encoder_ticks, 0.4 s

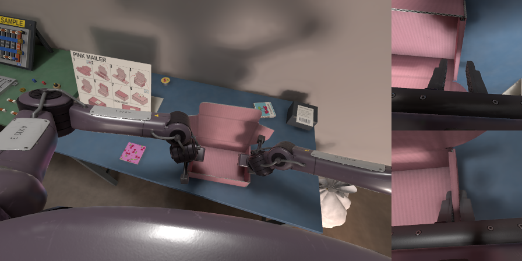R joints 55 48 -101 102 -34 -47 126, 449 -183 824, 42 -3 -91, -6 -100 1, 8. L joints 68 30 -101 109 -66 -47 159, 416 62 903, 38 -3 -93, 6 100 0, 30. Torso joints 846. Base. Head 7 57. Camera 125 8 1543, 53 7 -84, 12 -99 0
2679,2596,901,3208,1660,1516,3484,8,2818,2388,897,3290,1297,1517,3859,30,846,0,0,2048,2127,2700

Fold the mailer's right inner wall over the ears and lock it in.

2667,2589,881,3188,1717,1517,3452,8,2819,2388,897,3287,1299,1520,3856,30,846,0,0,2048,2129,2700
